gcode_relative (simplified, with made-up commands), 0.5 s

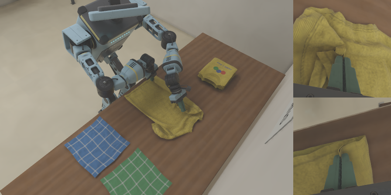R 440 31 807, 4 26 -96, 0 97 26, 2. L 753 -31 813, 64 -11 -76, 0 -99 15, 2. Base. Camera 1059 -766 1903, -39 47 -79, 74 67 4

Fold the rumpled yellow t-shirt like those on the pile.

T1 G91 G1 X0.0 Y-15.1 Z1.5 A2.1 B0.1 C0.0 S0.1
T2 G91 G1 X0.7 Y-18.2 Z4.5 A-5.1 B0.1 C0.0 S2.2
